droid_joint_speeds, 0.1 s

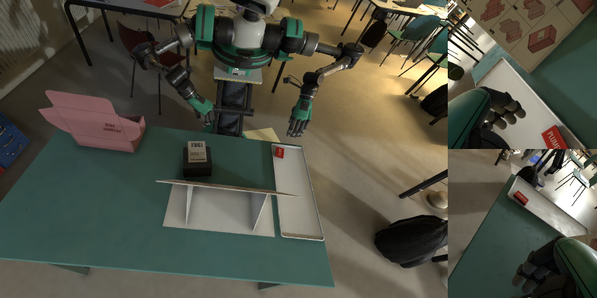R joints 55 58 -41 110 96 -78 -39, 456 -173 940, 1 0 -100, 17 98 0, 10, tips 15 34 125, 21 60 125, 4 59 125, -12 61 121, -28 62 109. L joints 97 81 -92 133 63 -60 45, 445 223 937, 0 0 -100, -97 25 0, 72, tips 15 -3 125, 21 -90 126, 4 -90 125, -13 -91 122, -27 -92 108. Torso joints 231. Base. Camera 1095 -154 1557, -62 9 -78, -1 99 13

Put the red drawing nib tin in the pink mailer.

[0.00, 0.00, 0.00, -0.02, 0.01, 0.00, -0.02, 0.90, 0.000, 0.000, 0.000, 0.000, 0.000, 0.000, 0.000, 0.000, 0.000, 0.000, 0.000, 0.000, 0.000, 0.000, 0.000, -0.25, -0.26, -0.14, -0.31, -0.33, 0.25, 0.10, 0.25, 0.000, 0.000, 0.000, 0.000, 0.000, 0.000, 0.000, 0.000, 0.000, 0.000, 0.000, 0.000, 0.000, 0.000, 0.000, 0.000, 0.000, 0.000, 0.00]
